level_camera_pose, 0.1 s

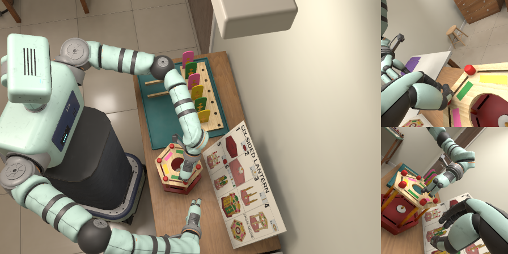R 30 1239 204, 5 95 32, 29 -32 90, 25, tips 13 21 104, 18 58 105, 3 59 105. L -1 1270 333, 1 100 0, 25 0 97, 0, tips 29 -55 85, 17 -35 53, 4 -34 54. Base. Camera 1439, 1 92 39, 100 -2 0
R508810301505595532529468590025t500500500i500500500m500500500 L500818333501600500525500597000t500500500i500500500m500500500 B500500500

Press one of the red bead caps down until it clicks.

L500818334500600500526500597000t500499500i500500501m500501500
